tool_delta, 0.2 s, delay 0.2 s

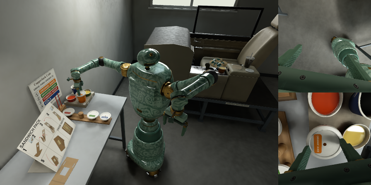R -563 926 1298, 0 100 0, -9 0 100, 74. L 198 701 639, 0 100 0, -73 0 68, 110. Base. Camera 1072, 0 58 81, 100 -1 0

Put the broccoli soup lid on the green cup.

R465441472500500500536 L499499500500500500500 B500500500
